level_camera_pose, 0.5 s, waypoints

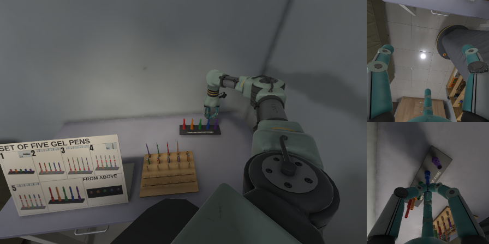R 155 554 661, 0 100 -1, 1 -1 -100, 2, tips 0 -10 146, 8 4 147, -7 3 147. L -426 298 -37, -1 100 0, 71 1 70, 142, tips 0 82 147, 71 -41 147, -71 -41 147. Base. Head -45 42. Camera 668, 0 67 74, 100 0 0
R539638415500600499501499400002t500500500i500500500m500500500 L393574241499600500571501570142t500500500i500500500m500500500 B500500500 E500500

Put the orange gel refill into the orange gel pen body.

R539638415500600499501499400016t500495500i506504500m492505500
